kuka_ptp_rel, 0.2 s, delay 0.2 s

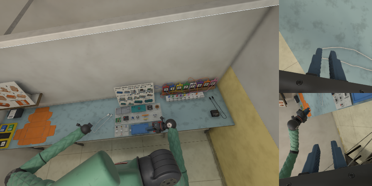R joints -26 9 20 135 83 -95 28, 382 -234 292, 19 88 -43, -21 -39 -90, 24. L joints 40 59 -78 117 24 -78 104, 616 340 147, 39 26 -88, 59 -81 2, 16. Torso joints 933. Base. Camera 71 -211 1422, 52 -4 -85, -27 -96 -11

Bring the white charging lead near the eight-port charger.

R: PTP_REL {A1 -0.05, A2 0.00, A3 0.05, A4 0.01, A5 0.05, A6 0.00, A7 -0.05}
L: PTP_REL {A1 -0.68, A2 -1.00, A3 1.45, A4 -5.01, A5 10.35, A6 2.22, A7 -3.54}
L: GRIP(16.3)
